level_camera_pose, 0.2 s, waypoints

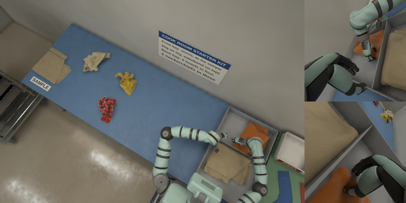R 603 1677 271, 18 98 -4, -82 17 54, 36, tips 13 15 104, 18 63 105, 4 64 105. L 430 1504 274, 0 100 0, -92 0 -40, 31, tips 13 -17 104, 17 -61 105, 3 -61 105. Base. Camera 1707, -2 94 34, 100 2 0
R651919318518598496418517554036t500500500i500500500m500500500 L607876319500600500408500460031t500500500i500500500m500500500 B500500500

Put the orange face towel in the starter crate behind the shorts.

R650918319517598496418516554037t500499500i500501500m500501500 L607876319500600500408500460032
